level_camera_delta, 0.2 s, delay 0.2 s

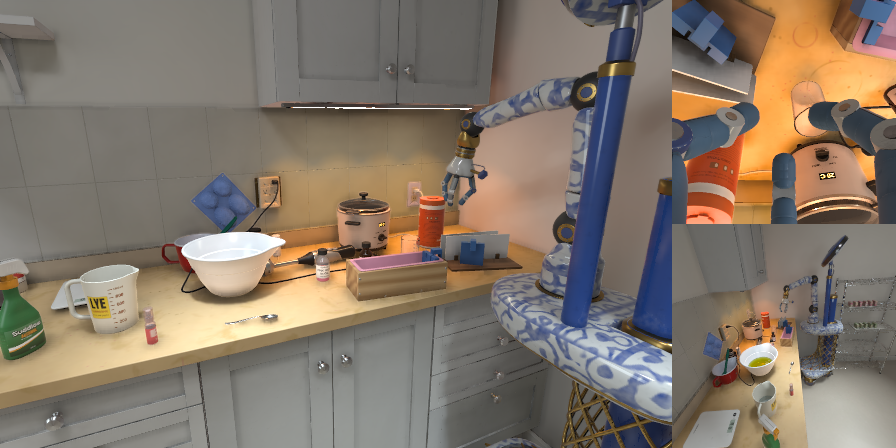R 393 241 1214, -13 98 14, -99 -13 2, 39, tips 0 -28 146, 24 14 147, -24 14 146. Base. Camera 497, 0 25 97, 100 1 0

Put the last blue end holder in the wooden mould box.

R529509508493535499501i500500500m500500500 B500500500
